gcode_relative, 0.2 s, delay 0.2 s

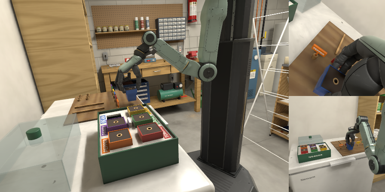R 440 -242 93, 0 0 -100, 89 -46 0, 51, tips 19 20 148, 31 90 150, 8 91 150, -14 49 74. Base. Camera 915 393 297, -63 -71 -30, -73 68 -8

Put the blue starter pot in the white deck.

G91 G1 X32.5 Y26.0 Z12.6 A0.0 B0.0 C0.0 S36.8
M100 (ring) 0.0 0.7 -1.0
